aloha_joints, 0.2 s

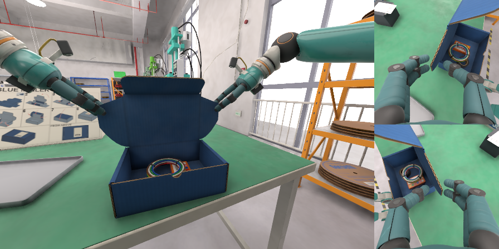R joints 73 66 -45 84 113 -64 44, 590 -181 194, 23 69 -69, 95 -30 1, 28, tips 0 -23 145, 12 22 146, -12 22 146. L joints 71 76 -48 107 99 -49 74, 548 160 197, 39 -62 -68, -86 -51 -3, 27, tips 0 22 146, 12 -22 147, -12 -22 147. Torso joints 459. Base. Head -9 14. Camera 199 -15 236, 96 -15 -24, -16 -99 0
[1.233, 1.318, -0.841, 1.876, 1.730, -0.850, 1.297, 0.21, 0.000, 0.022, 0.146, 0.012, -0.022, 0.147, -0.012, -0.022, 0.147, 1.275, 1.150, -0.782, 1.467, 1.976, -1.123, 0.773, 0.22, 0.000, -0.023, 0.145, 0.012, 0.022, 0.146, -0.012, 0.022, 0.146, 0.459, 0.000, 0.000, 0.000, -0.158, 0.245]

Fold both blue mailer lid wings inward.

[1.246, 1.265, -0.863, 1.837, 1.708, -0.859, 1.309, 0.17, 0.000, 0.018, 0.144, 0.012, -0.019, 0.146, -0.012, -0.018, 0.146, 1.290, 1.108, -0.805, 1.446, 1.949, -1.116, 0.800, 0.20, 0.000, -0.020, 0.145, 0.012, 0.021, 0.146, -0.012, 0.021, 0.146, 0.459, 0.000, 0.000, 0.000, -0.157, 0.245]
